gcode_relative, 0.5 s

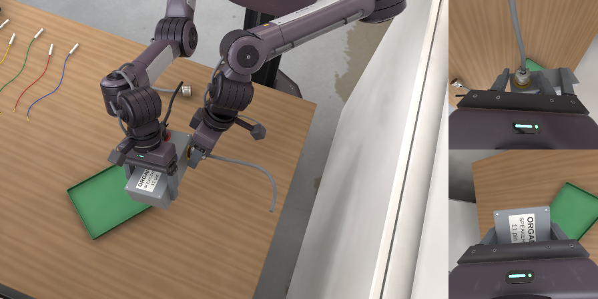R 730 -98 161, 41 20 -89, -5 -97 -24, 90. L 626 -26 182, 23 -22 -95, 96 -13 26, 59. Camera 1028 103 1053, -44 -8 -90, -28 96 5

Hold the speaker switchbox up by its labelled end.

T1 G91 G1 X0.0 Y0.0 Z0.0 A0.0 B0.0 C0.0 S79.8
T2 G91 G1 X-13.2 Y8.3 Z46.0 A-0.4 B-0.5 C0.4 S70.4
